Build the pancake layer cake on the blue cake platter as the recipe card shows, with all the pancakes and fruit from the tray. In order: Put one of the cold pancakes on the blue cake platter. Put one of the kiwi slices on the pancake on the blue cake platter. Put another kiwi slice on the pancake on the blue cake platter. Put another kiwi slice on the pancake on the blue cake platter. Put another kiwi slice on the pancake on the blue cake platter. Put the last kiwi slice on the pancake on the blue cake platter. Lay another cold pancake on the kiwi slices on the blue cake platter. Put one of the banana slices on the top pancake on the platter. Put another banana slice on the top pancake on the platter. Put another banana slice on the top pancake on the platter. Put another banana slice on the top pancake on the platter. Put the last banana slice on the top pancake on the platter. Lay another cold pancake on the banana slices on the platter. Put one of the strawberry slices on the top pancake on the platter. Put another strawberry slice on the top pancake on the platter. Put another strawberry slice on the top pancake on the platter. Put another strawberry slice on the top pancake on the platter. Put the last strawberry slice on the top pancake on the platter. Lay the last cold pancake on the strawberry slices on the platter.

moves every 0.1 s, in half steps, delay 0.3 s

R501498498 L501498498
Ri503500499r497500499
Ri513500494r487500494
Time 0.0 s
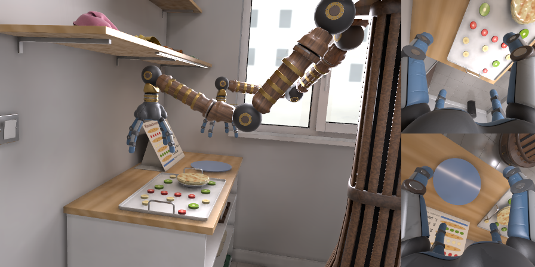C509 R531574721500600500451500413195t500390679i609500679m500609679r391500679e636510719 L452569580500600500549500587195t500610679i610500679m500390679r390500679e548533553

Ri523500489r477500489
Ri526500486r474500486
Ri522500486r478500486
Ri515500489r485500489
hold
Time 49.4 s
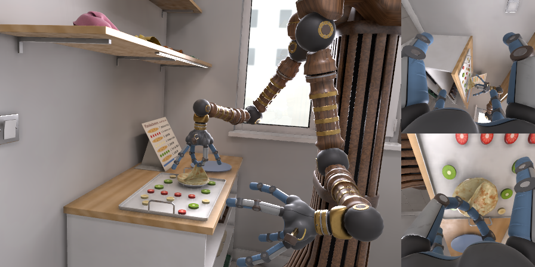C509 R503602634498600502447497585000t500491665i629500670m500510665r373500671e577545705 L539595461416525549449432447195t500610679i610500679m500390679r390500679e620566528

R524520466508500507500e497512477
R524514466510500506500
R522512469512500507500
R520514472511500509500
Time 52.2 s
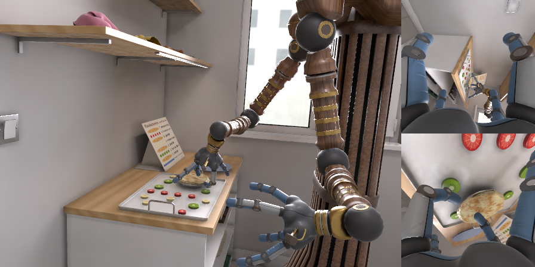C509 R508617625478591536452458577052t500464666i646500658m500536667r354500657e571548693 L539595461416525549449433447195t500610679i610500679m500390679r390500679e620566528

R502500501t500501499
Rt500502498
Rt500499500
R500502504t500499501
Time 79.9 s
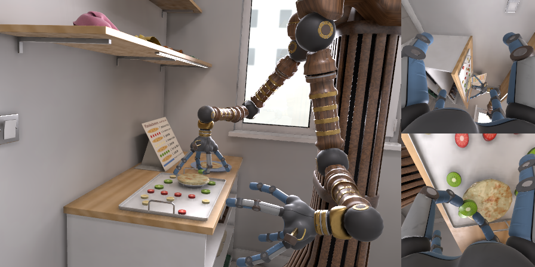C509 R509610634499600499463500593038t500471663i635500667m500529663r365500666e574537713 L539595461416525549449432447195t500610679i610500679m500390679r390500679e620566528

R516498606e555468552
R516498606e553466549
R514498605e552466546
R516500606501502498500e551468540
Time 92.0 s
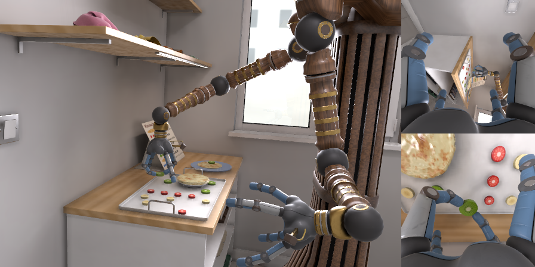C509 R458613624502600498417500445038t500472663i634500667m500529663r365500666e528506693 L539595461416525549449433447195t500610679i610500679m500390679r390500679e620566528

R516478525e506484529
R527480550e520488550
R538490570500498500500e534494565
R546494584e543496573
R549496592e551494575
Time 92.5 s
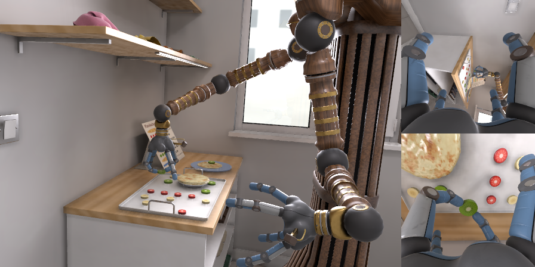C509 R460611626501600498417500445038t500472663i634500667m500529663r366500666e529504696 L539595461416525549449433447195t500610679i610500679m500390679r390500679e620566528

R549500595e556492576
R550500593e556492571
R550498593503500499500e558490568
R550498593e561488563
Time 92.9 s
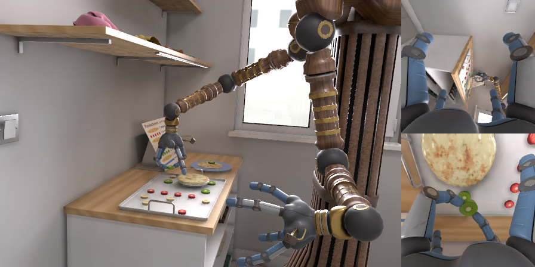C509 R470610646501600498417499444038t500472663i634500667m500529663r366500666e539502712 L539595461416525549449432447195t500610679i610500679m500390679r390500679e620566528

R550500593e563488559
R550500593e564484557
R550498593e563480555
R550498593
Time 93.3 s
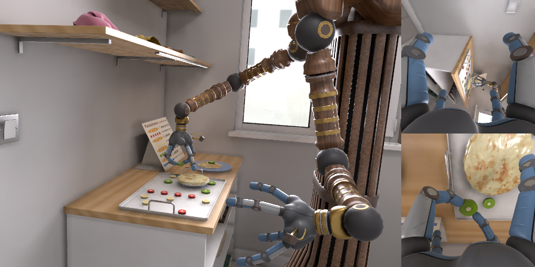C509 R481610666500600499417500444038t500472663i634500667m500529663r366500666e552500728 L539595461416525549449432447195t500610679i610500679m500390679r390500679e620566528

R550500593
R549498592502498501500e566480542
R549498592e565476539
R551498592e565478535
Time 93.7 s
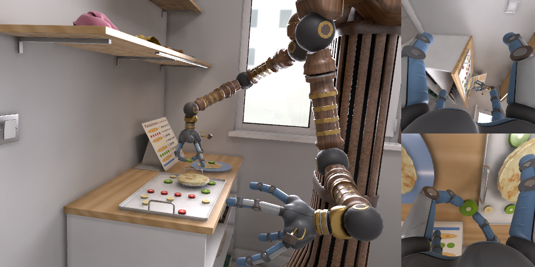C509 R490610684501600499417500444038t500472663i634500667m500529663r366500666e567496740 L539595461416525549449432447195t500610679i610500679m500390679r390500679e620566528

R551500592e565480531
R550502591e563482527
R546514589e555488520
R543530578
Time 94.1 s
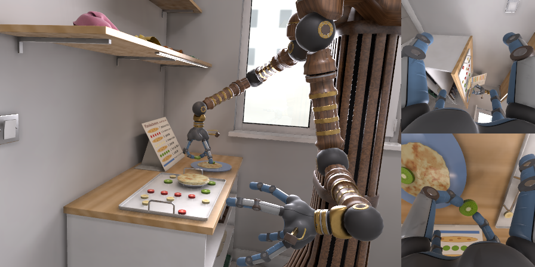C509 R503610707500600499418499443038t500472663i634500667m500529663r366500666e583492749 L539595461416525549449432447195t500610679i610500679m500390679r390500679e620566528

R530544552503500499500
R516550525
R506538506
R501522498
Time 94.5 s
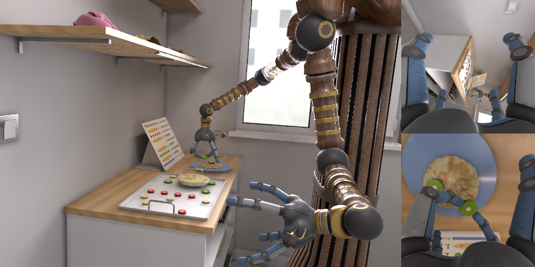C509 R511613724500600499418499443038t500472663i634500667m500529663r366500666e596490754 L540595461416525549449432447195t500610679i610500679m500390679r390500679e620566528

R499516497
R501514498
R501510498
R501508498
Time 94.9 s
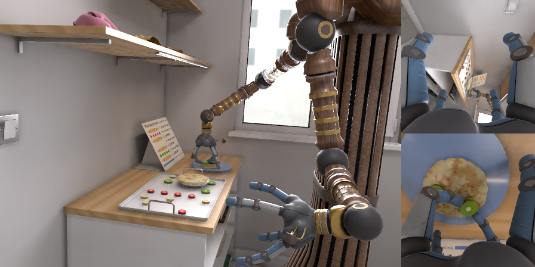C509 R513623727500600500418500443038t500472663i634500667m500529662r366500666e597495752 L539595461416525549449432447195t500610679i610500679m500390679r390500679e620566528

Rt500500499i503500498m500499499r497500498
R502500497t500497500i508500494m500502500r492500494
Rt500495500i510500493m500504500r490500492
Rt500495500i509500493m500504500r491500493
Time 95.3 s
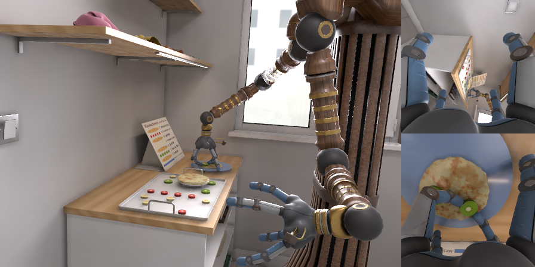C509 R513625727500600500418500443038t500472663i634500667m500529662r365500666e596497751 L539595461416525549449432447195t500610679i610500679m500390679r390500679e620566528

Rt500497500r495500496
hold
Ri503500498
hold
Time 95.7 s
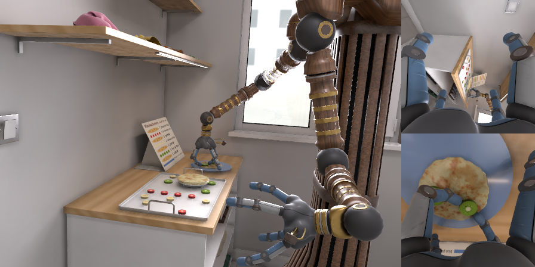C509 R513625727500600500418500443047t500466663i645500659m500533662r354500658e596497751 L539595461416525549449432447195t500610679i610500679m500390679r390500679e620566528

Ri502500498
hold
hold
R500498496
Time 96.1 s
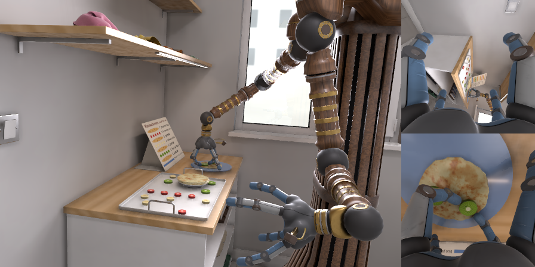C509 R513625727500600500418500443048t500466663i646500658m500534663r354500658e596497751 L539595461416525549449432447195t500610679i610500679m500390679r390500679e620566528

hold
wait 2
R501488498
R502474497
R501454494e505470512
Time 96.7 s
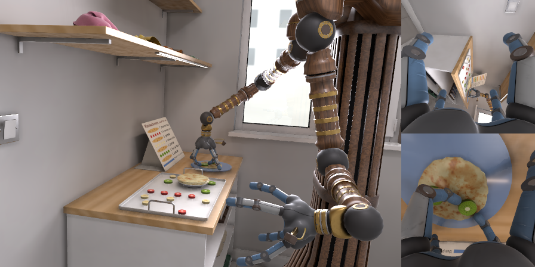C509 R513625727500600500418500443048t500466663i646500657m500534663r354500658e596497751 L539595461416525549449432447195t500610679i610500679m500390679r390500679e620566528

R501440482t500500501m500501501e504462514
R501438454502498501500e497468510
R501448425503498502500e488480505
R502470404503496502500e475498495
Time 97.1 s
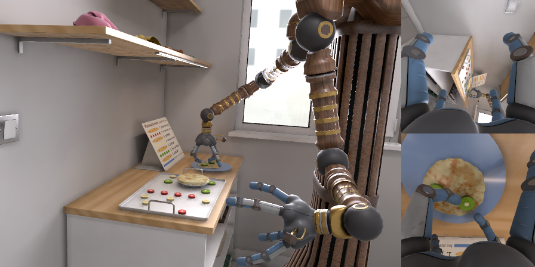C509 R513618726500600500418500443048t500466663i646500657m500534663r354500658e597494753 L539595461416525549449432447195t500610679i610500679m500390679r390500679e620566528

R502488395505496503500e466514487
R502498391504496505500e460522482
R502500391504494505500e457530478
R503498394505494503500e453532473
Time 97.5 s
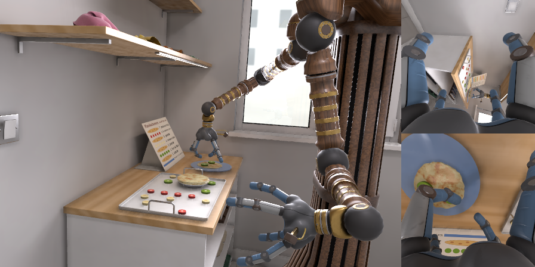C509 R513610709498600503419500441049t500466664i646500657m500535663r354500658e595490754 L540595461416525549449432447195t500610679i610500679m500390679r390500679e620566528

R503500394505496503500e449536468
R503500394504496505500e446536462
R502500391504496505500
R503498394506494506500
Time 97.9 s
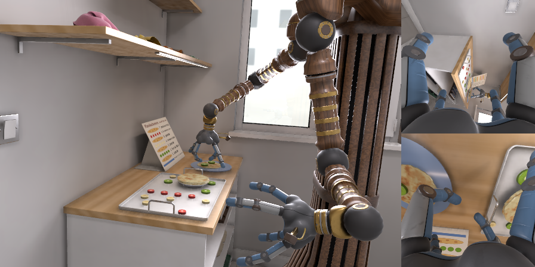C509 R513610686495600507421500439049t500466664i646500657m500535663r354500658e585496749 L539595461416525549449432447195t500610679i610500679m500390679r390500679e620566528

R503498394506494506500
R503498394504496505500
R503500394504496505500e434538435
R503500394504496505500
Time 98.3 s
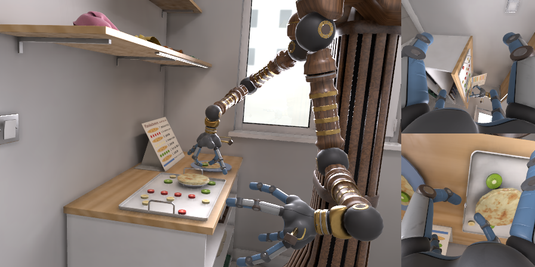C509 R513610663491599511423500436049t500466664i646500657m500535663r354500658e573504740 L539595461416525549449432447195t500610679i610500679m500390679r390500679e620566528

R503500394504494505500
R503500394504494505500
R504504396506496506500e444534413
R505524411506496506500
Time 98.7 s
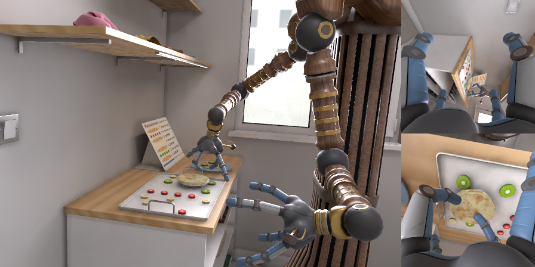C509 R513610643488598514425500434049t500466664i646500657m500535663r354500658e559513726 L539595461416525549449432447195t500610679i610500679m500390679r390500679e620566528

R504544429504494505500
R503550458504494505500
R502544485503496506500
R503528499501496505500
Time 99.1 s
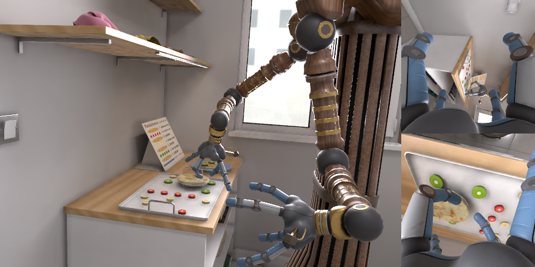C509 R513613619484597518428501431049t500466664i646500657m500535663r354500658e548521707 L539595461416525549449433447195t500610679i610500679m500390679r390500679e620566528

R503512502501496505500
hold
R502500501500500500500
hold
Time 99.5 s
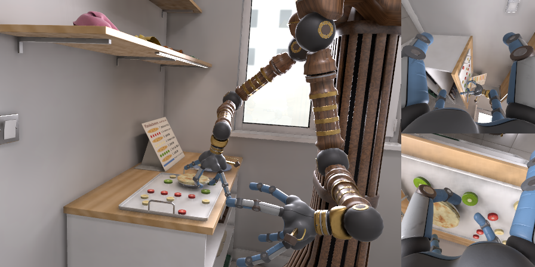C509 R513621615480596520430500429049t500466664i646500657m500535663r354500658e546526699 L539595461416525549449433447195t500610679i610500679m500390679r390500679e620566528

hold
hold
hold
R502500504
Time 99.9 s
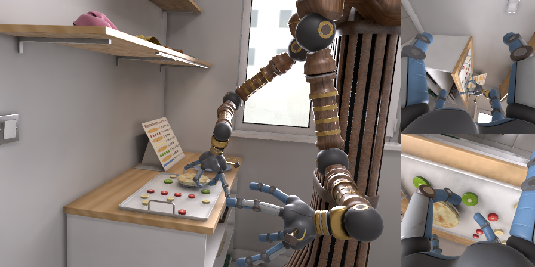C509 R513622615479596520430500428049t500466664i646500657m500535663r354500658e546526699 L539595461416525549449433447195t500610679i610500679m500390679r390500679e620566528

R504500505
hold
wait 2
R502512501
R502526504
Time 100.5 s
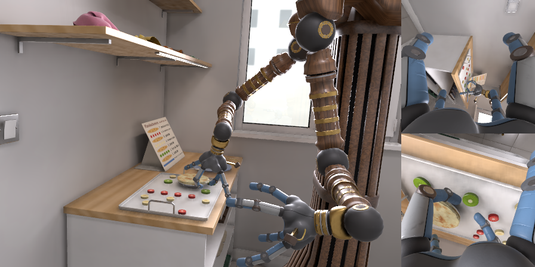C509 R513622616479596520430500428049t500466664i646500657m500535663r354500658e547526700 L539595461416525549449433447195t500610679i610500679m500390679r390500679e620566528

R503530502
R502524501e500504493
R502518501
R502512501
hold
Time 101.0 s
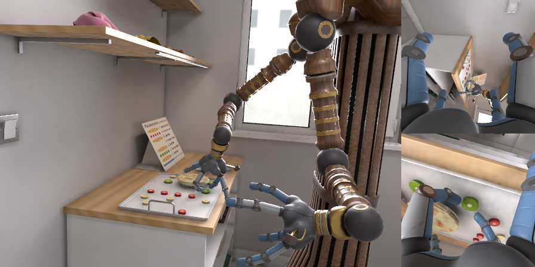C509 R513626616479596520430500428049t500466664i646500657m500535663r354500658e548528699 L539595461416525549449433447195t500610679i610500679m500390679r390500679e620566528

R502504501t500502500m500497500
Rt500505500m500494500
hold
Rt500503500m500495500
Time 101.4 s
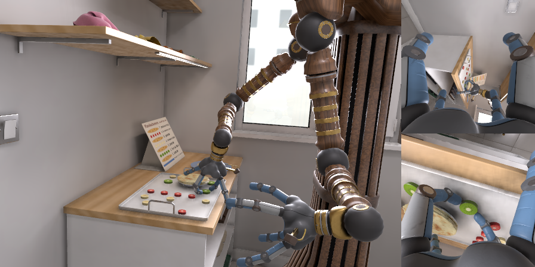C509 R513629616479596520430500428049t500466663i646500657m500535663r354500658e547528698 L539595461416525549449433447195t500610679i610500679m500390679r390500679e620566528

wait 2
R502504504m501499500
Rt500503499i497500503m501497498r503500502
Ri494500505r506500505
Rr507500506
Rr506500505
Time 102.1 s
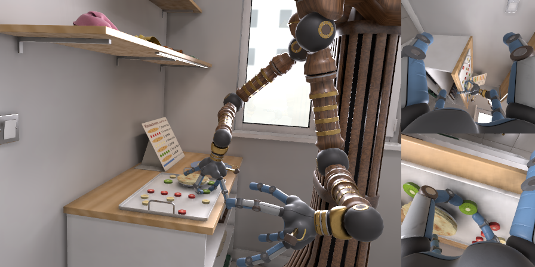C509 R513629616479596520430500428040t500470663i646500657m499530663r354500658e547528698 L539595461416525549449433447195t500610679i610500679m500390679r390500679e620566528

Ri494500504r506500504
Ri494500505r504500503
R502498501i494500504r503500502
R502494501
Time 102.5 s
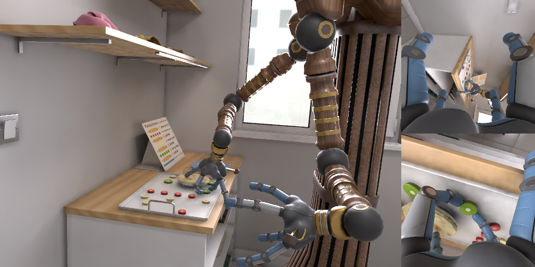C509 R513629616479596520430500428038t500471662i641500662m499529662r361500663e547528698 L539595461416525549449433447195t500610679i610500679m500390679r390500679e620566528

R501488503
R501480503
R501472503
R502464501i499500501
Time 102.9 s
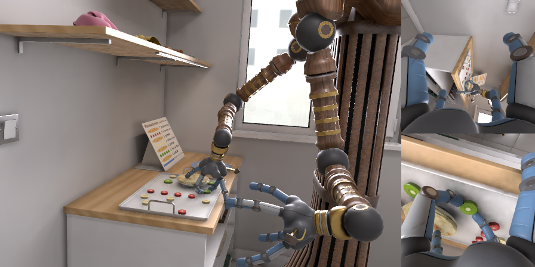C509 R513629616479596520430500428038t500471663i637500665m500529662r365500666e547528698 L539595461416525549449433447195t500610679i610500679m500390679r390500679e620566528

R502456501
R503452499
R502460501
R502470501e489486503
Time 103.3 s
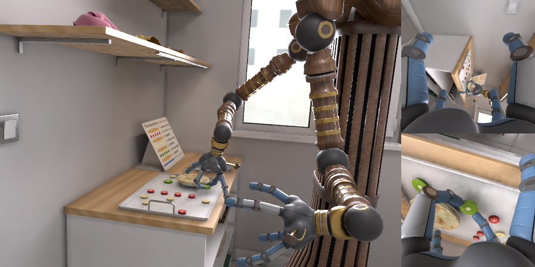C509 R513622616479596520430500428038t500471663i635500666m500529662r366500667e547526700 L539595461416525549449433447195t500610679i610500679m500390679r390500679e620566528

R502480501
R502488501
R502494501
hold
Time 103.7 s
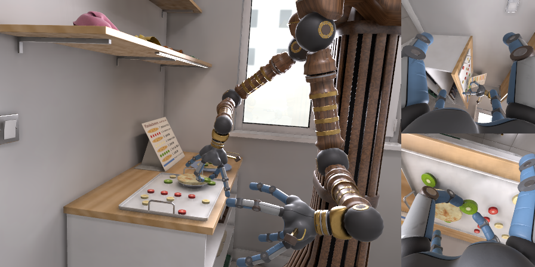C509 R513614616479596520430500428038t500471663i634500666m500529662r366500667e545523701 L539595461416525549449433447195t500610679i610500679m500390679r390500679e620566528

hold
R504488514498500499500
R505478531497500498500
R507480557496500495500
R509490581496500495500
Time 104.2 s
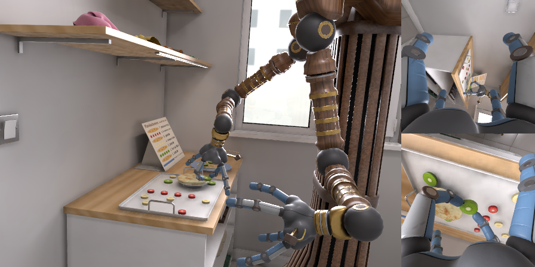C509 R513613616479596520430500428038t500471663i634500666m500529662r366500667e545523701 L539595461416525549449433447195t500610679i610500679m500390679r390500679e620566528

R511496598496500495500e546458589
R513498606494500494500e552452590
R511498610495500493500e560450589
R513498611495500493500e564450582
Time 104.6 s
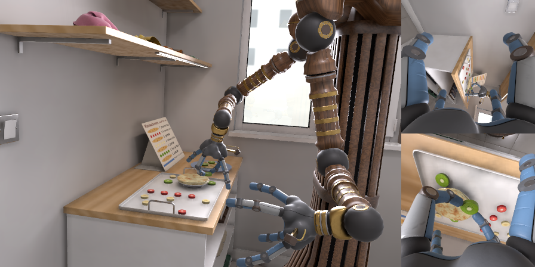C509 R514610627482597518430500428038t500471663i634500666m500529662r366500667e550518713 L539595461416525549449433447195t500610679i610500679m500390679r390500679e620566528

R511498610494500494500e565446576
R512498608494500494500
R512498608496500495500
R512498608497500494500
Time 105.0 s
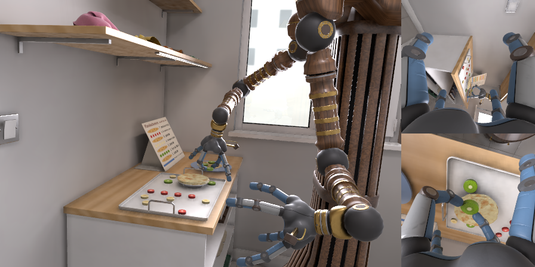C509 R517610650486598514431500428037t500471663i634500666m500529662r366500667e563507732 L539595461416525549449432447195t500610679i610500679m500390679r390500679e620566528

R512500608495500493500
R511498610494500494500e557444542
R512498608496500495500e551444536
R510498607496500495500
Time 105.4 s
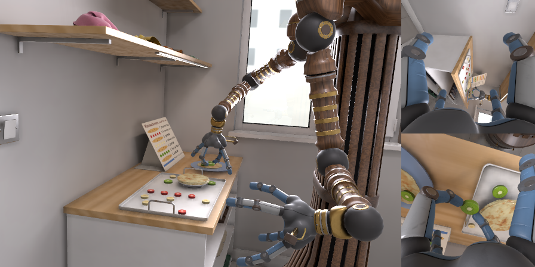C509 R519610674490599510431500428037t500471663i634500666m500529662r366500667e578496746 L539595461416525549449432447195t500610679i610500679m500390679r390500679e620566528

R510498607494500494500
R512500608495500493500
R512514604497500494500
R510530591496500495500
